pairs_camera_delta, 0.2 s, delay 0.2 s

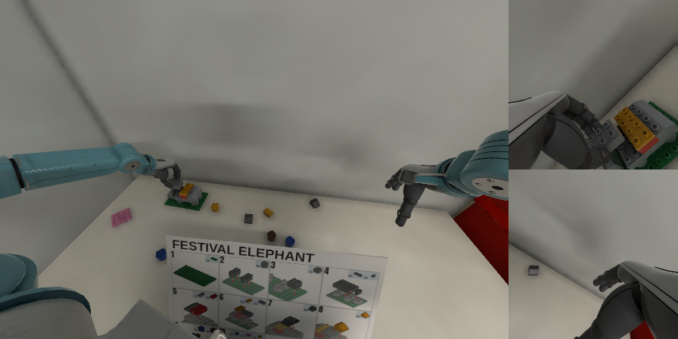R 344 77 412, 0 76 65, 40 -60 70, 96, tips 15 -12 123, 21 106 124, 4 106 125. L -330 51 688, 0 76 65, -20 64 -74, 25, tips 15 -27 124, 23 -67 125, 7 -68 124. Base. Camera 585, 0 -76 -65

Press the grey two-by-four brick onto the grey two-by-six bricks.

L: position x=-1 y=+14 z=+12 rotation rx=+0.0 ry=-0.7 rz=-0.6 grip=-15 thumb thumb_x=+3 thumb_y=-31 thumb_z=-12 index index_x=-2 index_y=+16 index_z=-5 middle middle_x=-2 middle_y=+15 middle_z=-5 | base forward=+0 left=+0 turn_left=+0.0
